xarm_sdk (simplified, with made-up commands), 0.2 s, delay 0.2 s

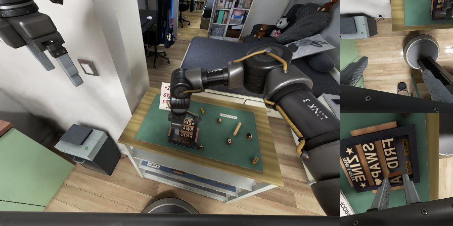R 493 -34 68, -1 0 -100, -98 22 1, 25. L 410 270 450, 0 0 -100, -52 -86 0, 110. Camera 127 1 638, 64 1 -77, 1 -100 0
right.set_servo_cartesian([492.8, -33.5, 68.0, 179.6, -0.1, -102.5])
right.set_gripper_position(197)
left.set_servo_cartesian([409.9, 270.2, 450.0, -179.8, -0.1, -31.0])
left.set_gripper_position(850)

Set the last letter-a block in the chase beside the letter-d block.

right.set_servo_cartesian([491.3, -34.8, 64.6, 179.8, 0.1, -104.7])
right.set_gripper_position(104)
left.set_servo_cartesian([409.9, 270.7, 449.1, -179.9, -0.1, -31.1])
